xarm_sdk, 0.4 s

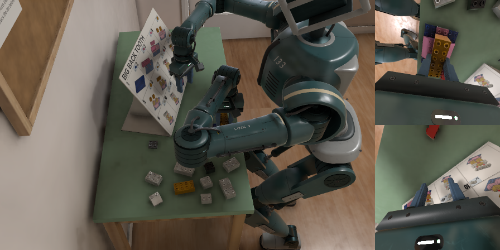R 417 -98 827, -1 0 -100, 50 87 0, 51. L 263 57 801, 1 1 -100, 99 15 1, 30. Base. Camera 268 843 1694, 10 -65 -76, -99 -12 -3
right.set_servo_cartesian([417.1, -97.7, 826.6, -180.0, -0.3, 150.2])
right.set_gripper_position(398)
left.set_servo_cartesian([263.2, 56.6, 801.2, 179.5, -0.3, 98.5])
left.set_gripper_position(235)
base.move(0.0, 0.0, 0.0)

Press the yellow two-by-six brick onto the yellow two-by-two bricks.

right.set_servo_cartesian([417.6, -97.6, 827.1, -180.0, -0.4, 150.2])
left.set_servo_cartesian([262.9, 57.4, 802.1, 179.7, -0.9, 98.5])
left.set_gripper_position(389)
base.move(-0.1, 0.0, 0.0)
